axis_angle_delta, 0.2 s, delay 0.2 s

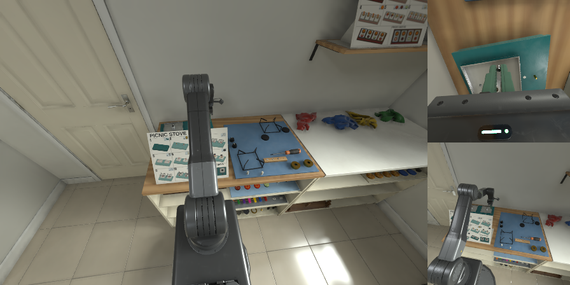R 761 -66 123, 0 0 -100, -100 0 0, 7. Base. Head -6 46. Camera -87 -9 759, 69 -7 -72, -11 -99 0

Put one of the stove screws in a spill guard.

position: 2.1 2.9 -3.0; rotation: -0.01 -0.07 1.00 4.9; gripper: 0.0
base: 0.0 0.0 0.0
